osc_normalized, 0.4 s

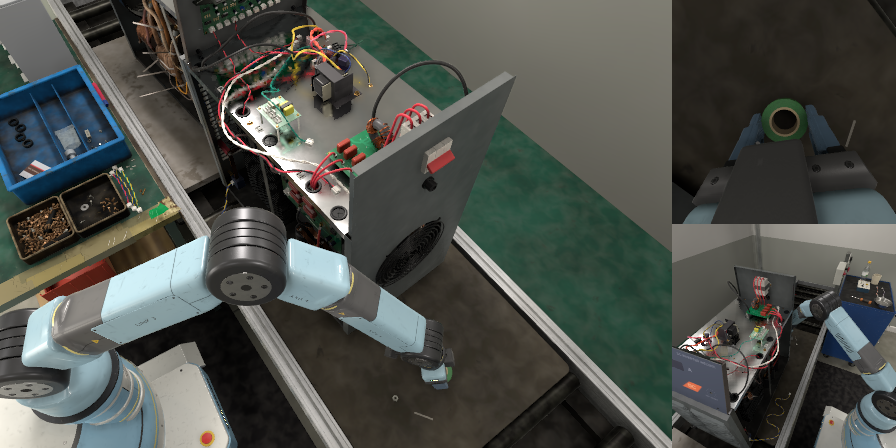R 880 -370 31, 28 -16 -95, -50 -87 0, 60. Camera 514 -516 1184, 27 46 -84, 86 -51 -1

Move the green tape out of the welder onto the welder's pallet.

[-0.004, -0.004, -0.025, 0.000, 0.000, 0.000, -0.08]
